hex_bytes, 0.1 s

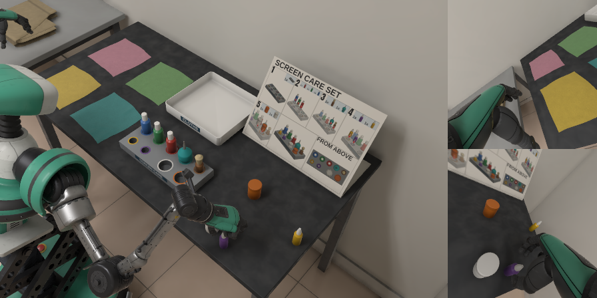R 11 1046 617, 0 100 -1, 98 0 18, 46, tips 15 16 125, 24 78 125, 6 78 125, -10 40 66, -21 39 60. L -761 909 1347, 0 100 0, -56 0 -83, 96, tips 15 12 123, 21 -106 124, 4 -106 125, -13 -107 122, -28 -104 102. Base. Camera 1124, 1 75 66, 100 -1 0

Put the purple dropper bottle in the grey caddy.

800800800800800800858800800800800800800800800800800800800800800800800800800800800800000800800800800800800800800800800800800800800800800800800
